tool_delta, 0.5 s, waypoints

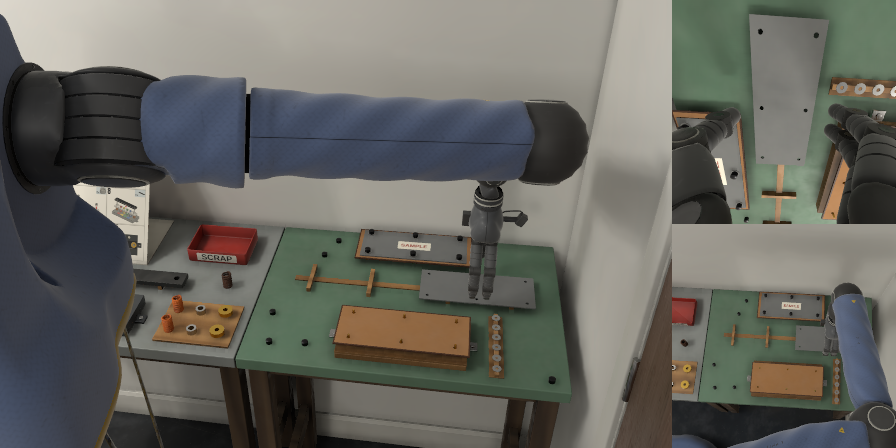R 294 1020 1261, 0 100 0, -17 0 -99, 116, tips 0 -70 177, 15 68 178, -15 69 179. Base. Camera 1909, -2 57 82, 100 3 0

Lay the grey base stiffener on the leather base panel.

R500500546500499500501t500500500i500500500m500500500
